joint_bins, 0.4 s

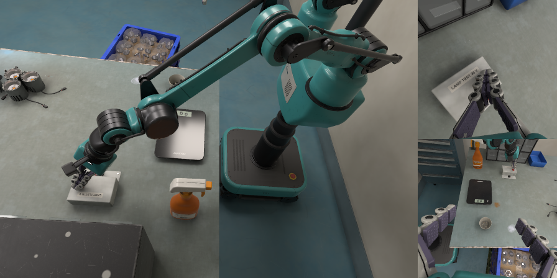R joints 3 23 122 50 89 96, 564 -14 321, 6 76 -65, 99 -14 -7, 116. L joints 25 72 121 1 56 -136, 812 537 64, 51 23 -83, 83 -40 39, 0. Torso joints 250. Camera 514 799 742, -8 -55 -83, -99 -2 12

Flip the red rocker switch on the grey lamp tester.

128 127 128 128 128 128 255 128 102 125 128 128 128 0 128
